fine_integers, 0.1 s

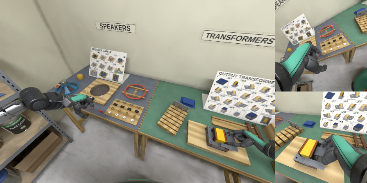R 326 -507 71, 24 57 -79, 92 -38 0, 20, tips 16 23 124, 15 70 125, 6 45 63, -10 43 56, -22 42 51. L 397 244 229, -4 -17 -98, -97 26 -1, 26, tips 15 -18 125, 15 -75 126, 6 -43 74, -10 -40 66, -22 -39 60. Base. Head 0 42. Camera 88 0 649, 74 0 -68, 0 -100 0
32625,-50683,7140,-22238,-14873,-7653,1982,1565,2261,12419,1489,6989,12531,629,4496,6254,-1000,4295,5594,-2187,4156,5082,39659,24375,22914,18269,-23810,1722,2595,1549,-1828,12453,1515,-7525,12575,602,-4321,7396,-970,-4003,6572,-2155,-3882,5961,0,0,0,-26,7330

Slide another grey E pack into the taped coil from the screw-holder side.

32732,-50284,7015,-22233,-14883,-7695,525,1716,4048,12009,1741,5201,12033,632,4498,6246,-1039,4253,5596,-2114,4078,5142,39659,24389,22911,18267,-23807,1726,2581,1540,-1846,12452,1510,-7493,12574,576,-4305,7391,-974,-3998,6567,-2136,-3876,5962,-2,14,2,-34,7327
